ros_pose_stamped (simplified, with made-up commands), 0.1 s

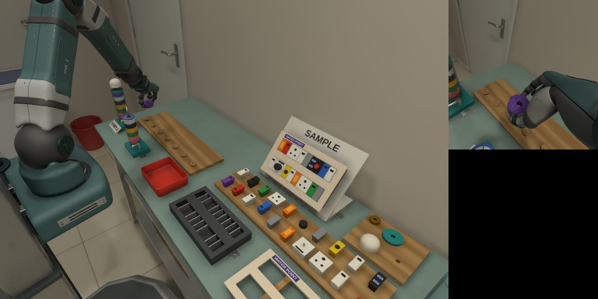R 523 351 202, -4 39 -92, 99 12 1, 28, tips 15 17 124, 15 76 126, 6 44 63. Base. Camera -14 -659 718, 58 58 -58, 70 -71 -1
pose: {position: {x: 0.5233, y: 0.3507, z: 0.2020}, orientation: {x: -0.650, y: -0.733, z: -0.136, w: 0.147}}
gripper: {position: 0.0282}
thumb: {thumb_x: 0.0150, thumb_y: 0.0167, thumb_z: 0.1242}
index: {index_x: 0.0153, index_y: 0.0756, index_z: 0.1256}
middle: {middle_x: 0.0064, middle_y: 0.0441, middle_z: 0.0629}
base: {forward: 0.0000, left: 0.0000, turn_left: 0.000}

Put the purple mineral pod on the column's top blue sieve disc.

pose: {position: {x: 0.4848, y: 0.3538, z: 0.2418}, orientation: {x: -0.635, y: -0.747, z: -0.127, w: 0.152}}
gripper: {position: 0.0136}
thumb: {thumb_x: 0.0161, thumb_y: 0.0252, thumb_z: 0.1233}
index: {index_x: 0.0161, index_y: 0.0674, index_z: 0.1246}
middle: {middle_x: 0.0064, middle_y: 0.0442, middle_z: 0.0628}
